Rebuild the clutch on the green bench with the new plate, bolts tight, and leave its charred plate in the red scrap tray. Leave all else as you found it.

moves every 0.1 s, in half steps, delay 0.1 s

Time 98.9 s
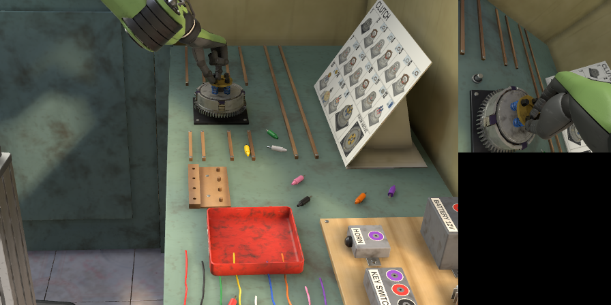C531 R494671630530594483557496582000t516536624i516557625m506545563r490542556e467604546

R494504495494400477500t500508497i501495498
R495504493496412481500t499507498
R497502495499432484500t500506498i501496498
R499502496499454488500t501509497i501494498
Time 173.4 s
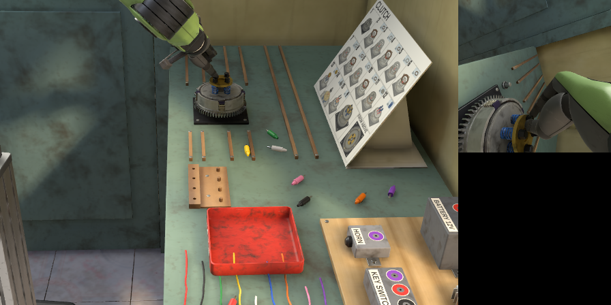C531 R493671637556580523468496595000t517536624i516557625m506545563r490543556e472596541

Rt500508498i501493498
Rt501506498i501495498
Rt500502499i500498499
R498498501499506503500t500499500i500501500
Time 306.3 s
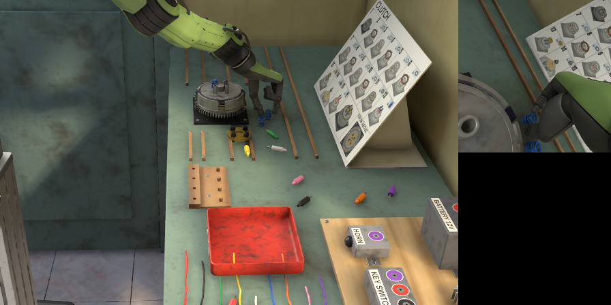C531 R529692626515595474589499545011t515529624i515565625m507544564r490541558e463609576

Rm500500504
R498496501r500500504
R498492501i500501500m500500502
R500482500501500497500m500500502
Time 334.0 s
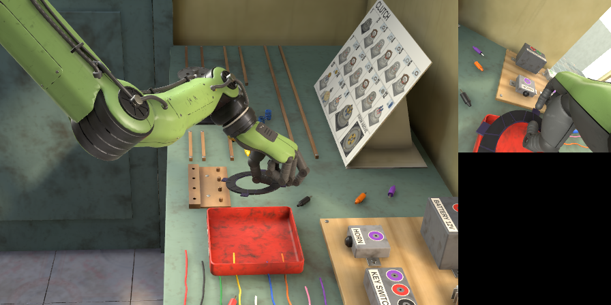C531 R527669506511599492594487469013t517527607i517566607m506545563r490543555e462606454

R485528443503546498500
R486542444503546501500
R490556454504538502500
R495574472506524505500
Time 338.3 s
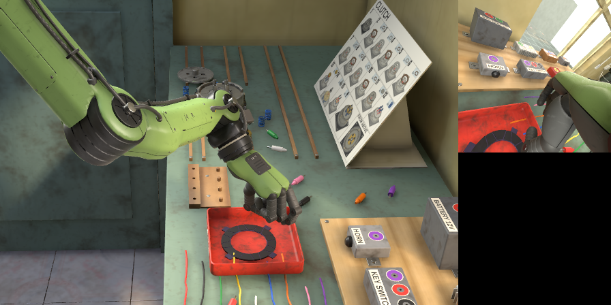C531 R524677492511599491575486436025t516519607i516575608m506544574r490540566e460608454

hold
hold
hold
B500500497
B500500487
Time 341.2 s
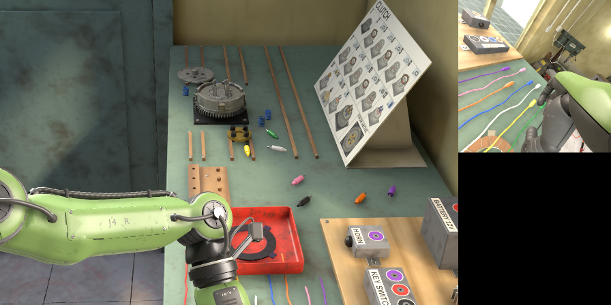C531 R511676403504599487543487411025t516519607i516575608m506544574r490540566e433607402

R536538521503446505500
R526550516505462504500
R511554509507480503500
R503550505507492503500
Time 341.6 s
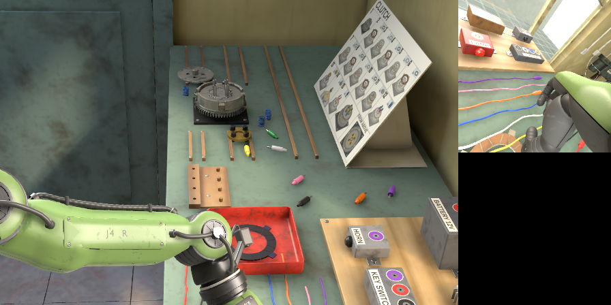C531 R518683407505600492572491431025t516519607i516575608m506544574r490540566e433608403

R500540500505496504500
R500522500
hold
hold
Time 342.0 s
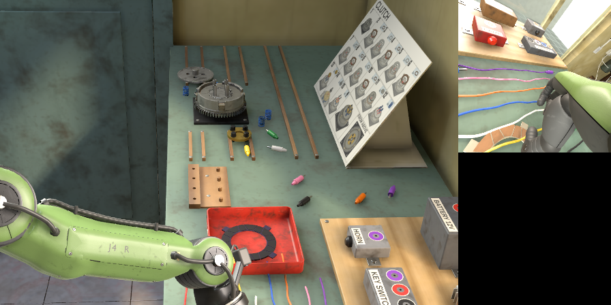C531 R518691407503600496575495434025t516519607i516575608m506544574r490540566e434611408

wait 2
R497504502
R495510503
R492516506501498502500
R488520508504498502500
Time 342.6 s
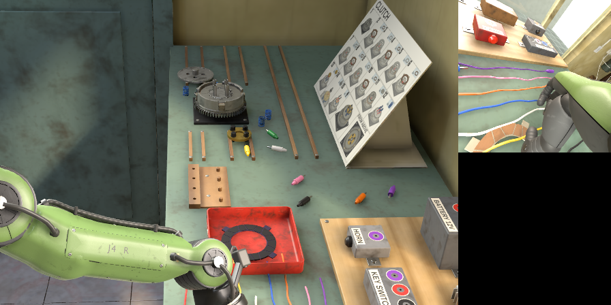C531 R518692408502600496575496434025t516519607i516575608m506544574r490540566e434611408

R488522508
R492524506504500502500
R496520505
R497516502501500502500
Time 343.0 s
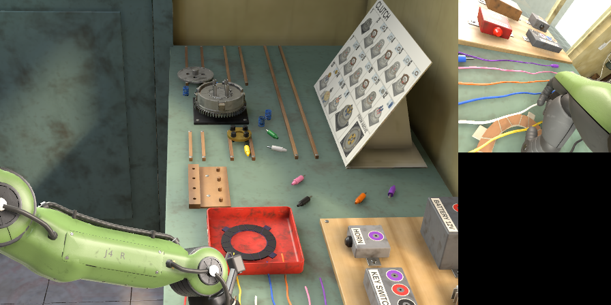C531 R516696409501600499576498435025t516519607i516575608m506544574r490540566e433613410

R500510500
R499508498
R500504500500500500500
hold
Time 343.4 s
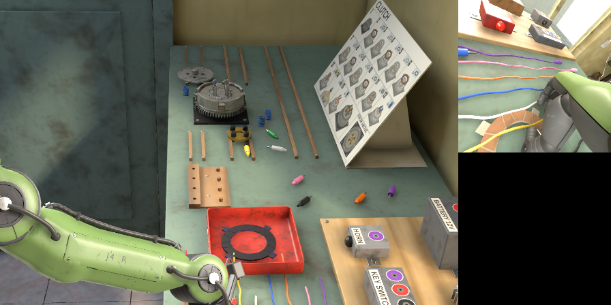C531 R516699409500600500576500435025t516519607i516575608m506544574r490540566e434614412

hold
Rt501508500i501492500
Rt501512500i501488500
Rt501510500
hold
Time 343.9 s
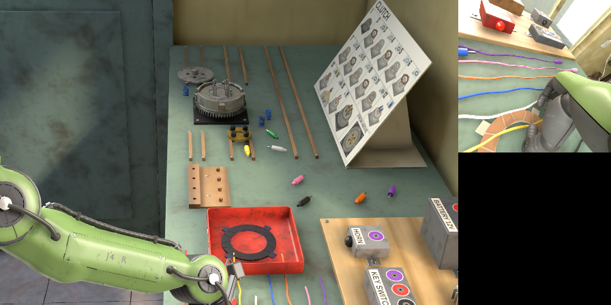C531 R516699409500600500576500435013t517527607i517566608m506543574r490540566e434614412

Rt500497499i500498499
Rt500498498i501495498m500500498r500500498
Rt500502498i501493497m500500497r500500497
Rt500504498m500500497
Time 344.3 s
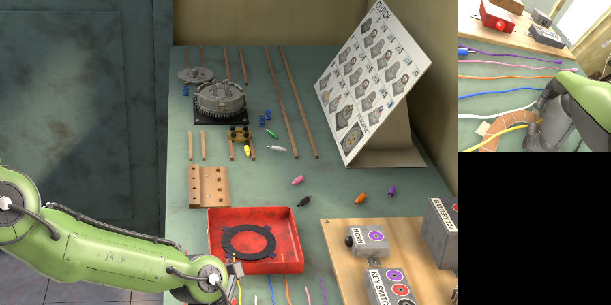C531 R516699409500600500576500435014t517525606i518565607m506543574r490540566e434614412

Rt500508498i501492498m500500497r500500497
Rm500500497r500500497
Rm500500497
Ri502491496m500500497r500500497
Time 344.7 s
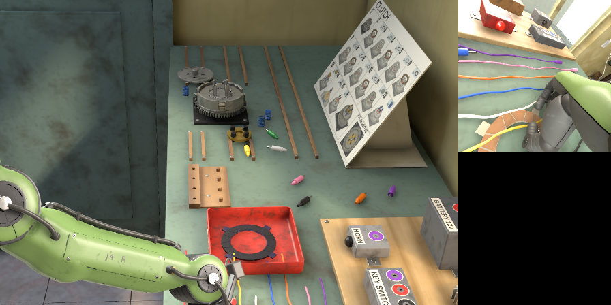C531 R516699410500600500576500435013t517526607i517565608m506543569r490540562e434614412

hold
Rt500506497m500500497r500501497
R499500498
R499498498m500500497r500501498
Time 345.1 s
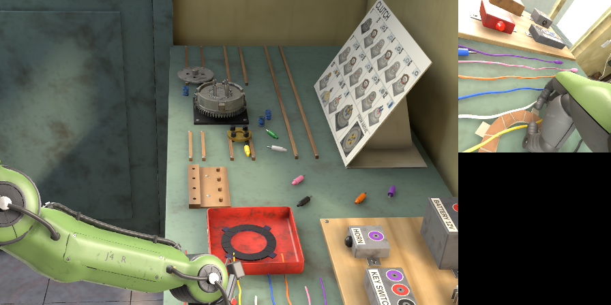C531 R516699410500600500576500435013t518526607i518565608m506544566r490541558e434614412

R500494500
R500490500
R500476500496500498500m500502499r500501499
R500458500495502496500
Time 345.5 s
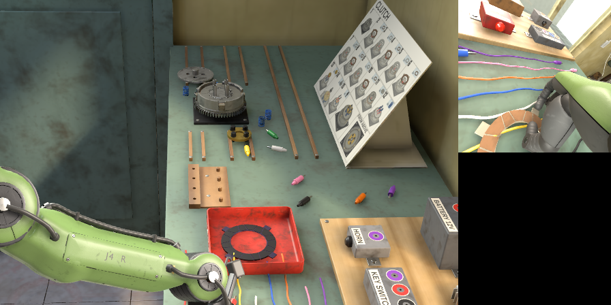C531 R516698409500600499576499435013t518526607i518565608m506544563r490542556e433613410

R501434502494502495500
R499414503490504492500
R498408501490506492500
R498416501490506492500
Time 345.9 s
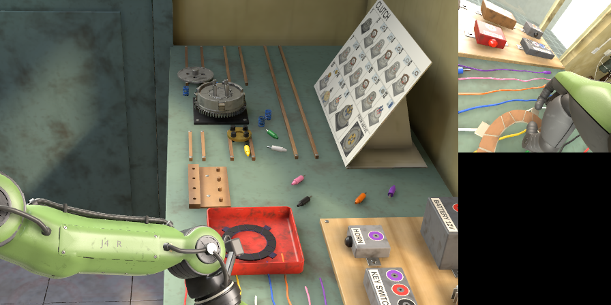C531 R516683409505600493574492433014t518526607i518565608m506545563r490543556e431607401

R499434503493506493500
R501450502494504495500
R501470502
R501486502
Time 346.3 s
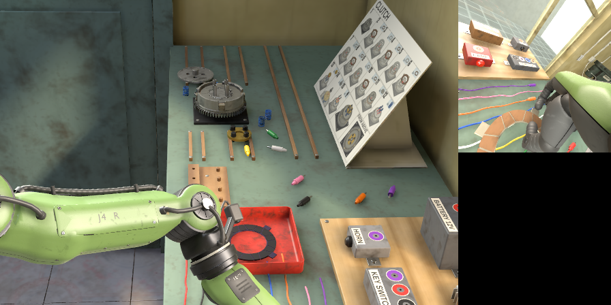C531 R516671409509599488571485432014t518526607i518565608m506545563r490543556e432603396

R498496501500500500500
hold
hold
B500500502
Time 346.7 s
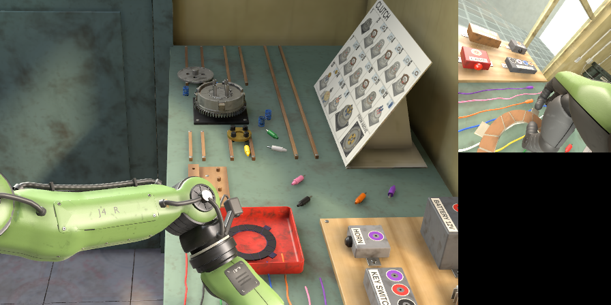C531 R516669409510599487571484432014t518526607i518565608m506545563r490543556e432603396

B500500509
B500500520
R502500503 B500500532
B500500543
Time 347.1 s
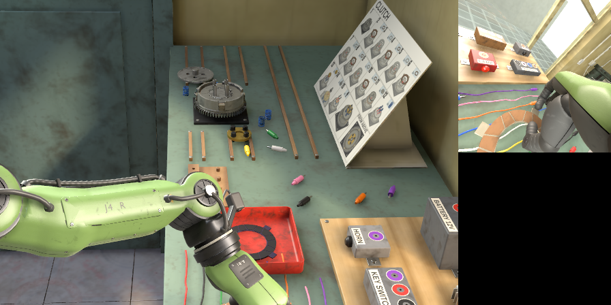C531 R518669414510599488574484434014t518526607i518565608m506545563r490543556e434603397

R501500504 B500500552
B500500560
R499498503 B500500568
B500500574
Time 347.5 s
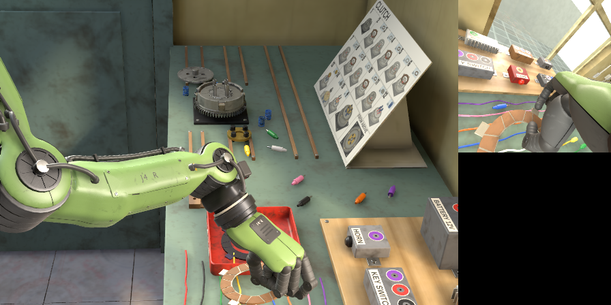C531 R525669440512599490583485446014t518526607i518565608m506545563r490543556e444603409

B500500579
R499500503 B500500581
B500500583
B500500584
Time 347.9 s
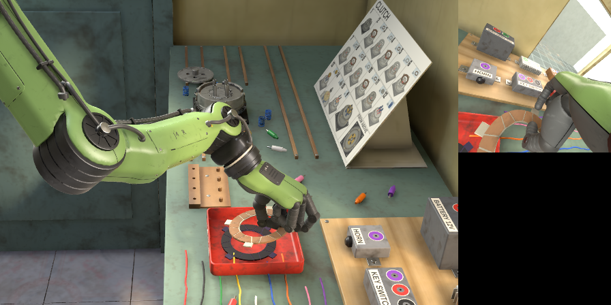C531 R529669484514599493594485469014t518526607i518565608m506545563r490543556e459603435

B500500583
B500500580
B500500576
B500500571
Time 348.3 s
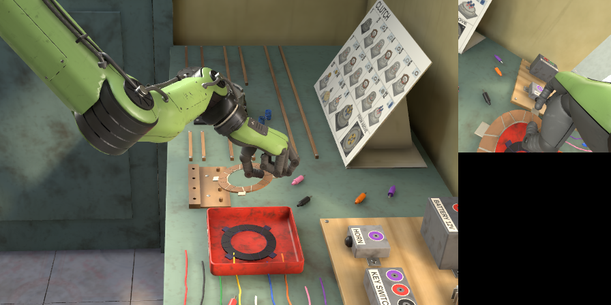C531 R522669522515599496598485492014t518526607i518565608m506545563r490543556e465603459

B500500564
B500500556
R499500498 B500500546
B500500537
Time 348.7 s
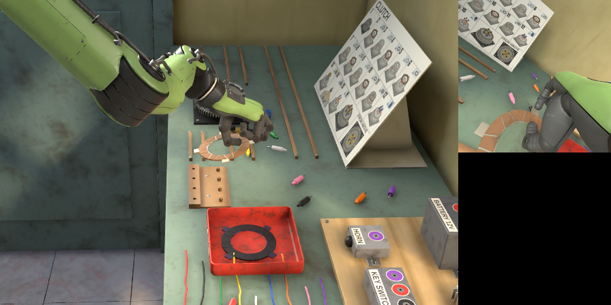C531 R513669546516599499599485507014t518526607i518565608m506545563r490543556e466603473

R501500497 B500500526
B500500515
R501500497 B502500505
B509500500
